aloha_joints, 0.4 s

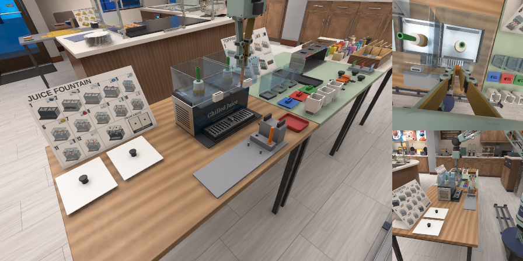R joints 37 38 77 0 65 -13, 731 -535 280, 0 0 -100, -42 -91 0, 11. Torso joints 23. Base. Camera 518 269 558, 39 -69 -61, -89 -45 -6
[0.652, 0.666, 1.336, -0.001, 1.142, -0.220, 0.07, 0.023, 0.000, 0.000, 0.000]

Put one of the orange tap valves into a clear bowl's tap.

[0.652, 0.672, 1.348, -0.001, 1.124, -0.220, 0.00, 0.023, 0.000, 0.000, 0.000]
